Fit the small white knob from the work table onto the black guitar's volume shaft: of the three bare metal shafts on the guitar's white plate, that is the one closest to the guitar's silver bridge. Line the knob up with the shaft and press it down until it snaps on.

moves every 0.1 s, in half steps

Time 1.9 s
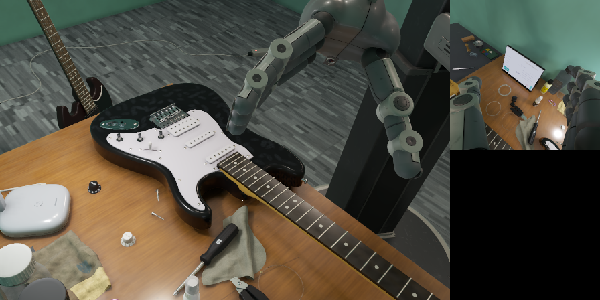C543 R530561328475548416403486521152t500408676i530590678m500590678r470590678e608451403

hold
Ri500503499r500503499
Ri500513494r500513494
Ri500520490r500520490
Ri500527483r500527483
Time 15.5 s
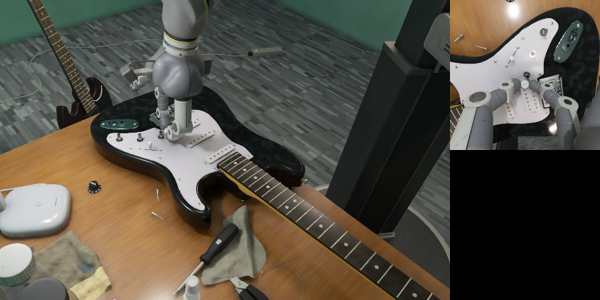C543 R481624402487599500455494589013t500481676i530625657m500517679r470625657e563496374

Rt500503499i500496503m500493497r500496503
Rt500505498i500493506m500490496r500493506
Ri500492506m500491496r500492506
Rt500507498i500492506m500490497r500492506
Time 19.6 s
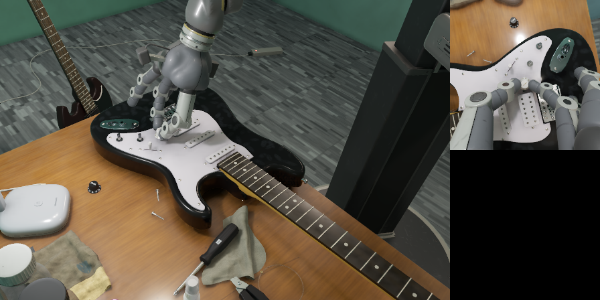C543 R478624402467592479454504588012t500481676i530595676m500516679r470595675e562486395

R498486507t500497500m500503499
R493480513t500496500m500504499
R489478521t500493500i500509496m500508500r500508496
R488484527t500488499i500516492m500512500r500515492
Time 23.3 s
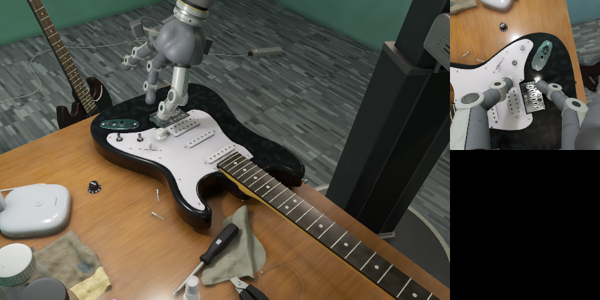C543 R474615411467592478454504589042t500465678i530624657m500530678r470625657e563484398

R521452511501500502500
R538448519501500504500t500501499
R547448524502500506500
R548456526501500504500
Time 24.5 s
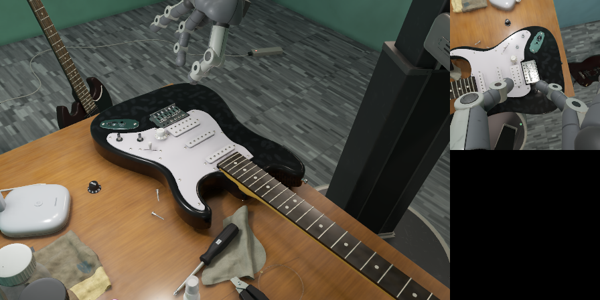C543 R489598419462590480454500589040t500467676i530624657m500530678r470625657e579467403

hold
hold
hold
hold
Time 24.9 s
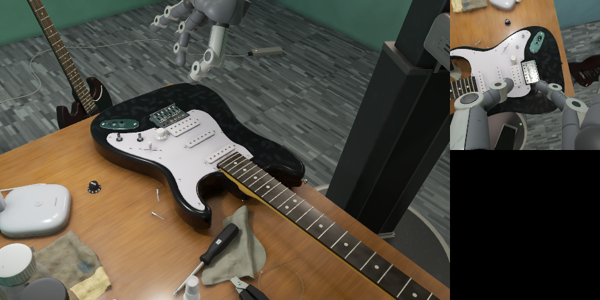C543 R489598419462590480454500589040t500467676i530624657m500530678r470625657e579467403

hold
hold
hold
hold
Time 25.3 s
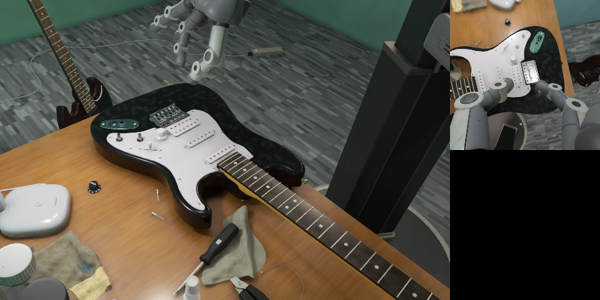C543 R489598419462590480454500589040t500467676i530624657m500530678r470625657e579467403

done
